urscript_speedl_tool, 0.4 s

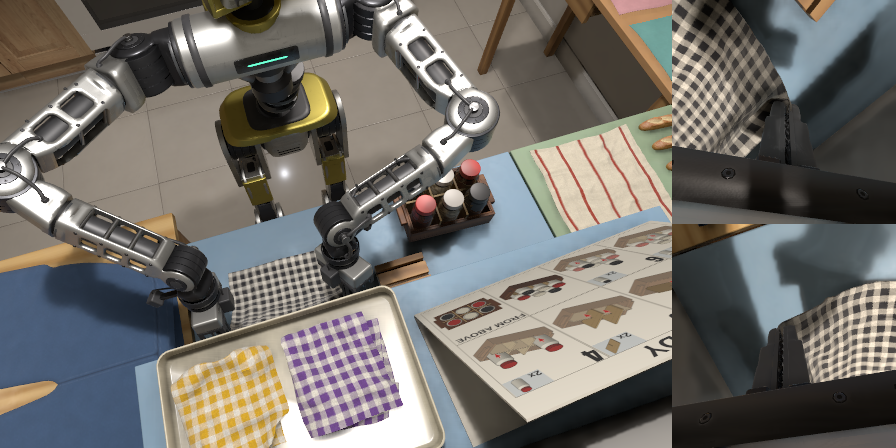R -258 882 145, 10 94 -34, -26 35 90, 2. L -7 880 218, 10 93 -34, 68 -32 -66, 2. Base. Camera 1849, -4 92 39, 100 4 0

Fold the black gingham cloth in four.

speedl(in_tool([0.001, -0.027, 0.051, 0.04, 0.00, 0.00]), a=5) # right
rq_move(255) # right
speedl(in_tool([-0.012, 0.022, 0.051, -0.01, -0.02, -0.03]), a=5) # left
rq_move(250) # left
set_base([0.000, 0.000, 0.000])
